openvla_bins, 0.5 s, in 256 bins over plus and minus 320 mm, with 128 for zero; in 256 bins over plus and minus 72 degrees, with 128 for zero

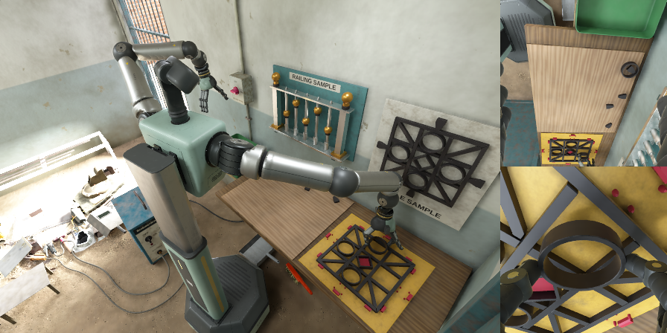R 557 331 1094, 8 88 46, 99 -1 -14, 71, tips 0 -46 145, 23 79 145, 0 43 147, -23 83 143. L -188 -341 1357, 26 79 55, 73 -54 42, 126, tips 0 76 145, 23 -74 147, 0 -74 147, -23 -74 147. Base. Camera 1058, -10 -77 -63

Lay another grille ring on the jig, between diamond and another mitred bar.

129 132 130 128 128 129 114 128 128 128 128 128 128 128 128 128 128 128 128 128 128 128 128 128 128 255 128 128 128 128 128 128 128 128 128 128 128 128 128 128 128
